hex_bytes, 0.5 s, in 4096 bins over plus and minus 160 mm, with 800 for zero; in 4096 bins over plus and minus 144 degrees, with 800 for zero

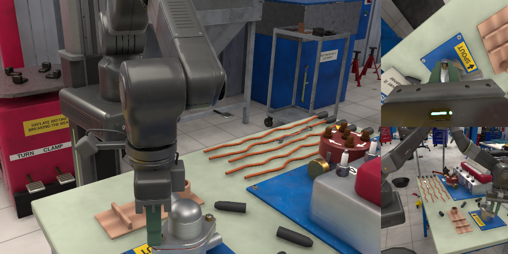R -52 373 475, 0 100 0, -11 0 99, 16. Camera 465, 0 39 92, 100 -1 0

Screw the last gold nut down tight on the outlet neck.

7D27B98008037FD4A9D9E
